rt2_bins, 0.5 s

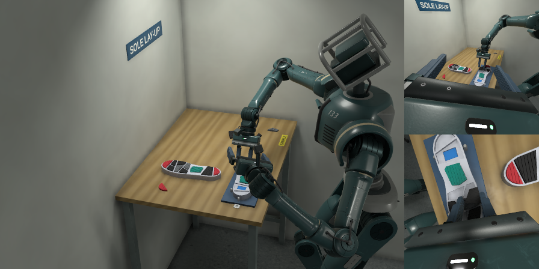R 425 -166 69, 14 41 -90, 94 -34 -1, 37. L 427 207 341, 18 -98 -7, -94 -15 -31, 110. Base. Camera 484 1578 1179, 6 -87 -49, -100 -5 -4

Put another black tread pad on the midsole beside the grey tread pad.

0 127 137 125 128 128 146 178 128 128 128 128 128 128 0 128 128 128
